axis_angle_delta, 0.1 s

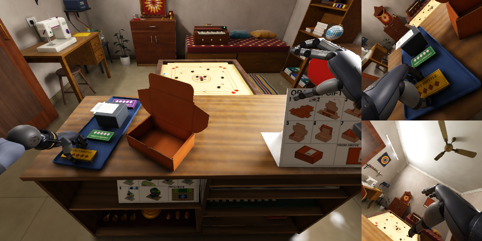R 523 -291 382, 82 33 -47, 44 18 88, 96, tips 15 -12 123, 21 104 125, 4 107 125, -13 107 122, -28 104 102. L 568 419 21, 1 -1 -100, -99 14 -1, 54, tips 15 -11 125, 21 -78 125, 4 -80 125, -13 -79 122, -27 -82 111. Base. Head 0 40. Camera 135 0 557, 77 0 -64, 0 -100 0

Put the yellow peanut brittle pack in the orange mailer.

right position: 0.1 0.0 0.0; thumb: 0.0 0.0 0.0; index: 0.0 0.2 0.0; middle: 0.0 0.0 0.0; little: 0.0 0.0 0.0
left position: 0.0 0.0 -0.1; rotation: -0.66 0.75 -0.01 0.1; gripper: 3.5; thumb: 0.0 -0.4 0.0; index: 0.0 0.5 0.0; middle: 0.0 0.5 0.0; ring: 0.0 0.5 0.0; little: -0.1 -0.6 -0.2
base: 0.0 0.0 0.0
